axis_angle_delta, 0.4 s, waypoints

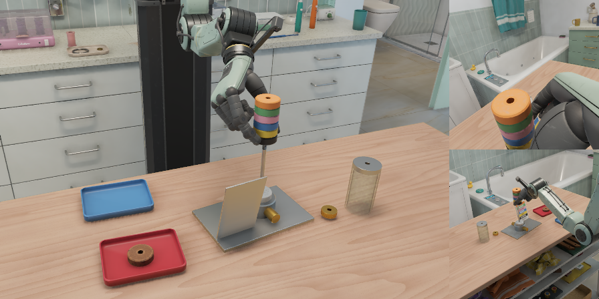R 751 10 1043, 58 37 -72, 54 -84 0, 25, tips 20 24 149, 20 84 150, 8 54 76, -14 51 67. Camera 1489 -292 1438, -84 26 -48, 28 96 3

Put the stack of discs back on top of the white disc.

position: 0.0 0.0 -0.7; rotation: -0.02 0.85 -0.53 0.3; gripper: 1.0; thumb: 0.2 1.8 -0.3; index: 0.2 -1.8 -0.4; middle: 0.0 -0.1 0.1; ring: 0.0 -0.1 0.1
